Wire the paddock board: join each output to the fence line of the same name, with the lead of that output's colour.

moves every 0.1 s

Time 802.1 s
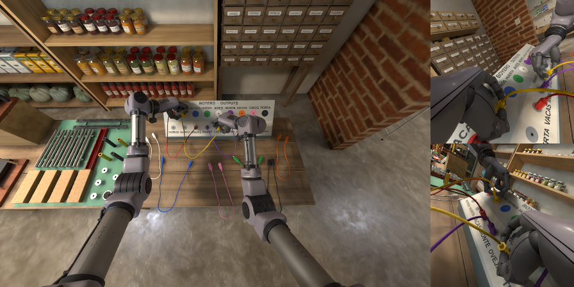C563 R502661355464593509431467564000t512535607i522556610m505545563r488543556l472540551e534634258 L457648368542591504429536439001t514466607i522443610m505455563r488457555l472459551e431620275 E500563

hold
hold
hold
hold
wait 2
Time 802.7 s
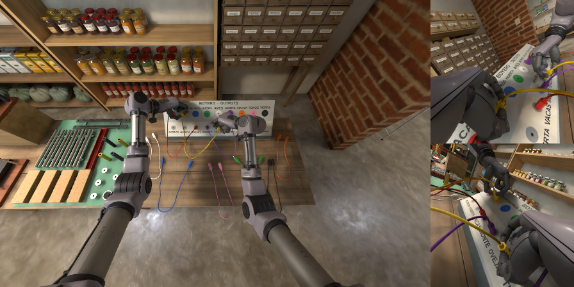C563 R502661355464593509431467564000t512535607i522556610m505545563r488543556l472540551e534634258 L457648368542591504429536439001t514466607i522443610m505455563r488457555l472459551e431620275 E500563

hold
hold
hold
hold
R501500504t506519490i499482487 L500500502t504481491i499518488r500500501
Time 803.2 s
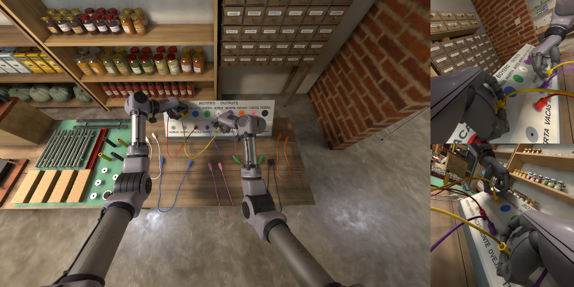C563 R502661355464593509431467564000t512535607i522556610m505545563r488543556l472540551e534634258 L457648368542591504429536439001t514466607i522443610m505455563r488457555l472459551e431620275 E500563

R501500503t505511495i499490493m500499504r500499503l500499503 Lt503489495i499511493m500501504r500502504l500502503
R500500501500500500500t503500499i500501498m500498508r500498508l500499504 L500500501t502499499i500500498m500500507r500501505l500501504
R500499500t503494501i500507500m500500507r500499507l501497506 L500499500t501505501i500494500m500501510r500503507l501502506
R500496498499498501500t503494501i501507500m500500506r500499506l500498506 L500497498500499500500t501505501i501493500r500501506l500501505
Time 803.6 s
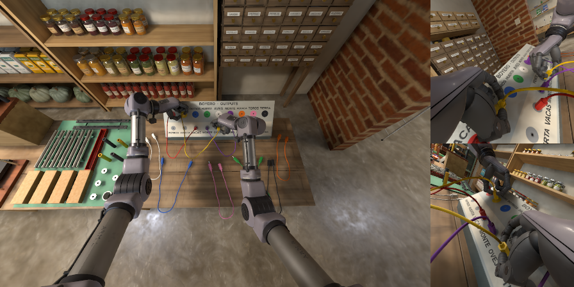C563 R501661354464593509431467564005t515532608i522561609m505544570r489541563l473538556e533635257 L457648367542591504429536439005t515468608i522439609m505457572r489460562l473462556e431621274 E500563

R501492496498497502500t502495501i500506501m500500505r500499504 L500495496t501505501r500501505l500501504
R502489494498497503500i500502500 L500493495500499501500i500498500m500500502r500500503l500501502
R502488494498496503500t500500501i500499500 L500492494500498501500
R501493495t500501500 L501495496i500501500
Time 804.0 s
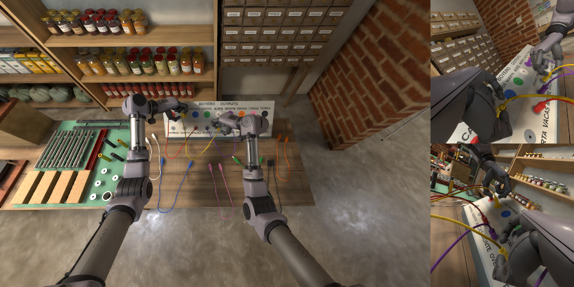C563 R502657352461592506429466562009t516529609i522564609m505543574r489540566l473537560e535635257 L457645365541591505430535437010t516471608i522436609m505457574r489460566l473463559e431624271 E500563

Lt499499500
hold
hold
hold
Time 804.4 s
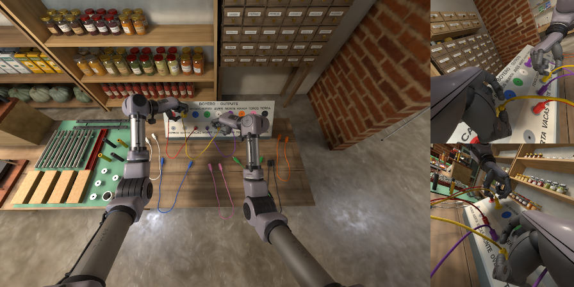C563 R502657351460592505429466562008t516530608i522563609m505543574r489540566l473537560e535635257 L457645365541591505430535437009t515471608i522437609m505457575r489460566l473463559e431624271 E500563

hold
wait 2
R499500500499502500500t500501500i500498500 L500500500499498500500t500498500i500502500
R499500500498504501500t500504500i500495500 L500500499498496500500t500496500i499505500
hold
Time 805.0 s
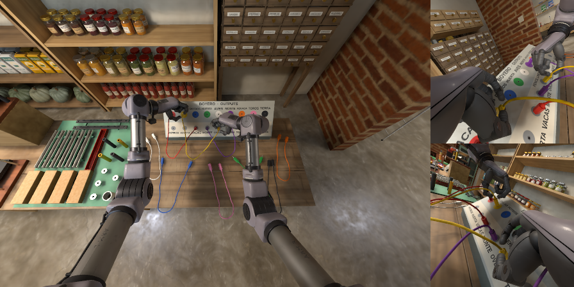C563 R502657352460592505431466564006t516531608i522561609m505543574r489540566l473537560e534635256 L457645365541591505432534435006t515469608i522439609m505457575r489460566l473463559e431625270 E500563

R500501500500501500500t500504500i500495500 L500501500t500496500i499505500
R500501501 L500501502
R499501502t500502500 L500501503t500498500
R500501502t500500499i500498499 L500503504t501500499i500502499
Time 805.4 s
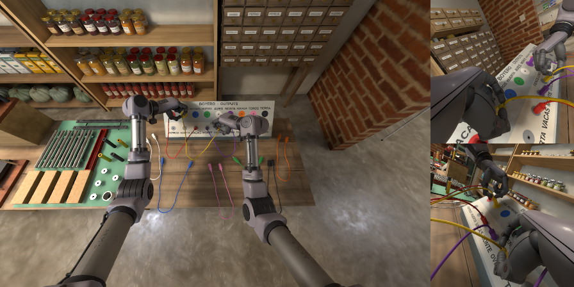C563 R502657352460592505432466565000t516535609i522556609m505543574r489540566l473537560e534635256 L457645365541591505433534434000t515465609i522444609m505457575r489460566l473463559e431625271 E500563

R501501503t500507496i499493496m500500498r500500498l500500498 L500505505t501494496i499507496m500500498r500500498l500500499
R501503505t502514493i499487492m500500497r500500497 L500507506t502487493i499512493m500500497r500500497l500500497
R500505506t502517491i499485491m500500497r500500497l500500497 L499509506t503480490i499514492m500500497
R500507507t503516492i499487492m500500497r500500497 L499510507t503479488m500500497r500500497l500500497
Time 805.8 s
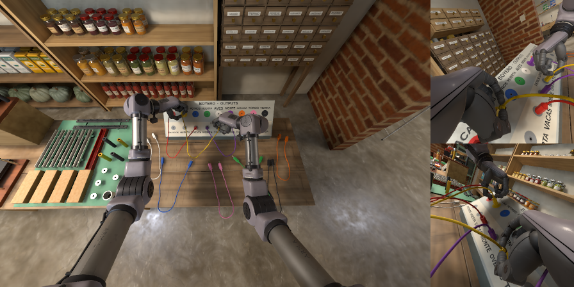C563 R501658353460591505432466565000t515534608i522554608m505543572r489540564l473537557e535635258 L458646367541591505433534435001t515467609i522447606m505457572r489460563l473463557e432623272 E500563

R501508507t502515493i499488494m500500497r500500497l500500498 L500510507t503479489i499514493m500500497r500500497l500500498
R501506508t501511495i499494498m500500497r500500497l500500498 Lt503480489m500500497l500500498
R502506509t501508497i500497501m500500497r500500497l500500498 Lt503479489m500500497r500500497l500499498
Rt500505498i500499501m500500497r500501497l500500498 L499506503
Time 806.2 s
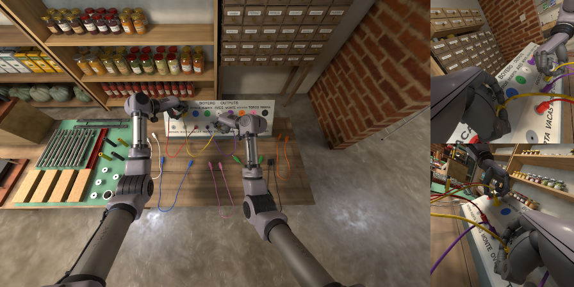C563 R501659354460591506432466565000t517536607i521548605m505543568r489540560l473537555e535634259 L458646368541591505433534435001t516467608i522447605m505457568r489460560l473462554e432622273 E500563

Rt499504499i500501503m500500497r500501497l500501498 L499504501m500500497r500499497l500499498
R504502506t499503500i500503503m500500497 L499502500
R505500505t499502500i500504504m500501499r500501499l500501499 L500500499t503481489i499513493m500500497r500499498l500499498
R505498503499500500500t499502500m500501501r500501501l500501500 Lt502483490i499512493m500499498r500499499
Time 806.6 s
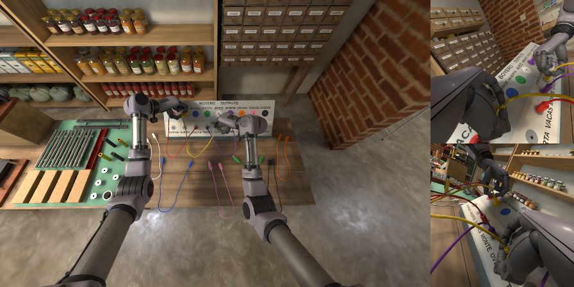C563 R501659353460592506432466565000t517536607i521549605m505544564r488541557l473538553e535635258 L457646367541591505433534434000t515466609i522446607m505457565r488459557l473461552e432623272 E500563

R504497502m500500503r500500503l500501501 Lt502486492i499510495m500499498r500499499l500499499
Rt499502500i500502502m500500503l500500502 Lt502489494i499508496r500499499l500499499
R503498503m500500503r500499503l500499502 Lt502490495i500507497m500499499r500499499
Rm500500503r500499503l500499502 Lt502492495i500506497
Rl500500502 Lt502493496i500505498
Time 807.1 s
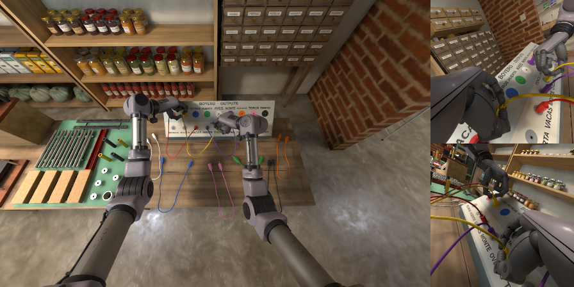C563 R501658353460592506432466565000t517536608i521551608m505544569r489540562l473538555e535635258 L457646367541591505433534434001t515466609i522446607m505455563r488457556l472460550e432623272 E500563

Rt499501500i500501501m500500502r500500502l500500502 L500501500t501495497i500504499
Rt498495505i500508507m500500502r500500502l500500502 Lt500498499i500501499
Rt498481512i501520512m500500503r500500503l500499502 Lt500501500i500500499
Rt499471514i503531514m500500503r500500503l500499502 Li500499500
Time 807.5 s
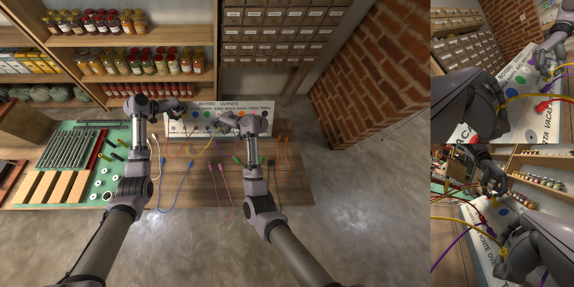C563 R502658354460592506432466565015t515525617i522565619m505544572r489540565l473538558e535635258 L457646367541591505433534434001t515467609i522446607m505455563r488457556l472460550e432624272 E500563

Rt500475509i503528509l500500502 Lt500502500
Li500498500
Rm500500501 Lt500504500i500496500
Lt500506500i501491501m500501503r500501503l500501503
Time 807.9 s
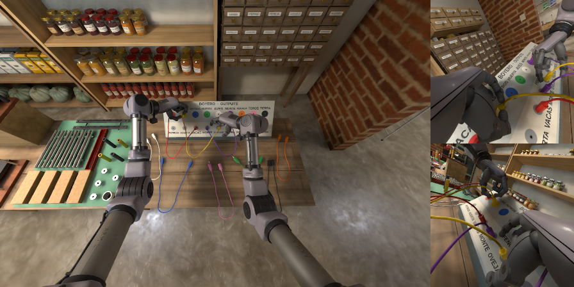C563 R502658354460592506432466565046t515505623i524588625m505544574r489541566l473538560e535635258 L457646367541591505433534434006t515470609i522443607m505455563r488457556l472460551e432624272 E500563

Lt500508500i501486502m500502507r500502506l500501504
Lt500509500i501484502m500502507r500503507l500501504
Lt500509500i501488501m500501507r500502506l500501505
Lt500510501i501491502m500500505r500501504l500501504
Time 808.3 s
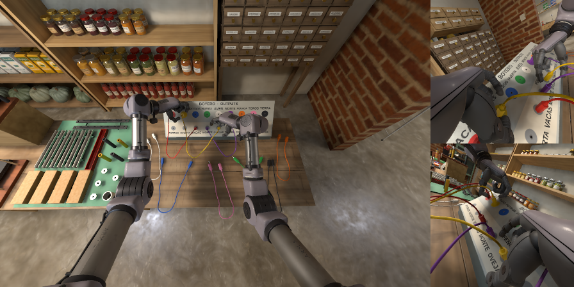C563 R502658354460592506432466565046t515505623i524588625m505544574r489541566l473538560e535635258 L457646367541591505433534434024t515481609i523425609m505457571r489460564l473462557e432624272 E500563

Lt500510506i501492507r500500503l500501504
Lt500511511i501490511
Lt500510512i501491512
Li500494508
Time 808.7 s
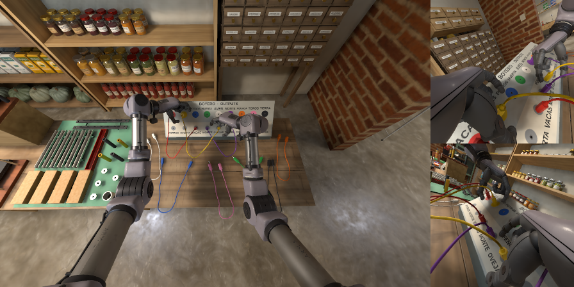C563 R502658354460592506432466565046t515505623i524588625m505544574r489541566l473538560e535635258 L457646367541591505433534434045t515494621i524412623m505457574r489460566l473462559e432624272 E500563

Lt500503504m500500501
hold
R500499500 L500499500
R503494500 L497494500
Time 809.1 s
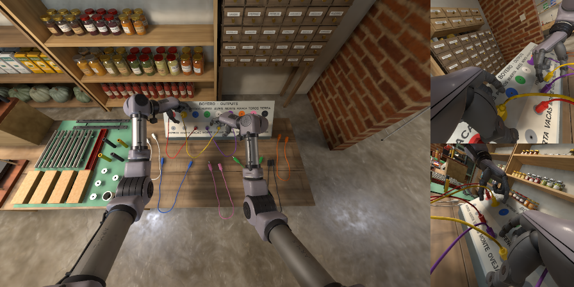C563 R502658354460592506432466565046t515505623i524588625m505544574r489541566l473538560e535635258 L457646367541591505433534434046t515496624i524412625m505457574r489460566l473462559e432624272 E500563

R505488499 L495486499
R506479493 L495477491
R506473486501499499500 L497472483502501501500
R507472481505496497500 L502475479507505504500
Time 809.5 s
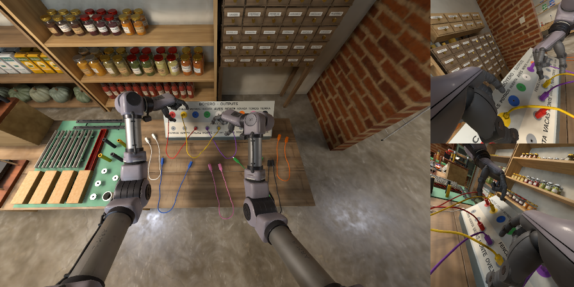C563 R505648349461592507431466564046t515505623i524588625m505544574r489541566l473538560e535635257 L455636362540592507431535436046t515496624i524412625m505457574r489460566l473462559e429625270 E500563

R508475481510494494500 L507481481511508506500
R509481486512492493500 L510489487513510507500
R508487490513491492500 L511495491513510507500
R508491493513491492500 L511497493514510507500
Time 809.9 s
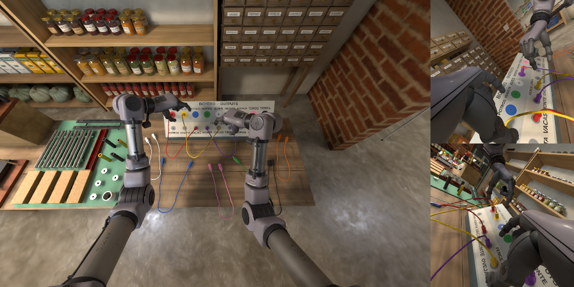C563 R509641344470593520420464548046t515505623i524588625m505544574r489541566l473538560e534637253 L459631357532593520420538454046t515496624i524412625m505457574r489460566l473462559e431629266 E500563

R508493493513492492500 L511498493514510507500
R508493493513492492500 L510499493514510507500
R508492493513491492500 L511499493514510507500
R508492493514491492500 L511499493514510508500
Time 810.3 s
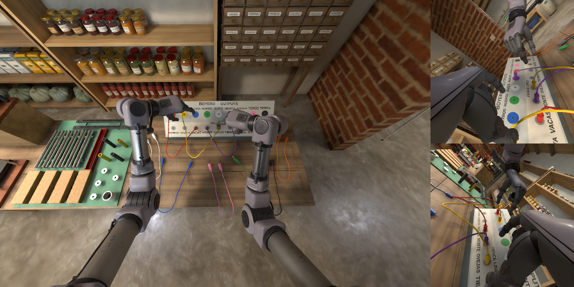C563 R512637342478591536411466530046t515505623i524588625m505544574r489541566l473538560e534639251 L464631355526589536410536475046t515496624i524412625m505457574r489460566l473462559e436632264 E500563

R509493493514492492500 L511499493513510508500
R509494493513492492500 L510499493513510507500
R508493494513492492500 L510498493514510507500
R508493494513492492500 L510499493514510507500
